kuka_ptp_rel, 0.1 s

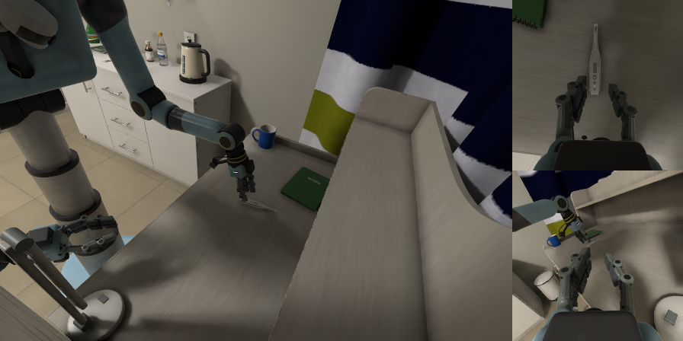R joints -28 0 95 108 -54 -106, 311 -67 144, 64 76 0, 74 -63 -24, 24. L joints 9 7 84 5 -75 8, 491 300 49, 31 4 -95, 14 -99 0, 38. Torso joints 571. Camera 719 -240 644, -28 72 -63, 89 44 12

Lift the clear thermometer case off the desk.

L: PTP_REL {A1 0.86, A2 0.13, A3 -1.87, A4 0.25, A5 0.56, A6 0.28}
